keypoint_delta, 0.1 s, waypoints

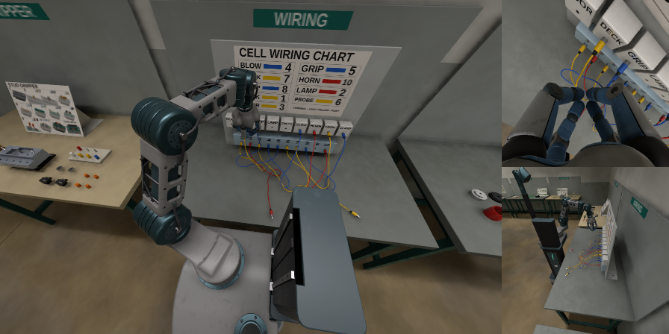R -15 493 589, 4 97 25, 97 2 -22, 12, tips 0 -16 157, 15 0 157, 0 15 157, -15 0 158. Base. Head -83 52. Camera 736, 0 78 62, 100 0 0

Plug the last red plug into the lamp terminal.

R523507471507507443481505473t500517490i475500485m500475484r525500484 B499500500 E501500
